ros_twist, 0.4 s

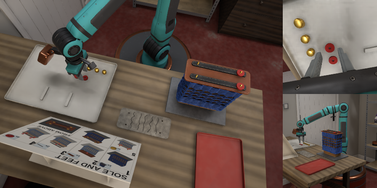R 395 -363 47, 0 0 -100, 98 -19 0, 39. Base. Camera 823 -96 826, -41 2 -91, -6 100 5

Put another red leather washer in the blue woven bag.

twist: {linear: {x: 0.002, y: 0.005, z: 0.000}, angular: {x: 0.00, y: 0.00, z: 0.00}}
gripper: {position: 0.039}
cmd_vel: {linear: {x: 0.000, y: 0.000}, angular: {z: 0.000}}
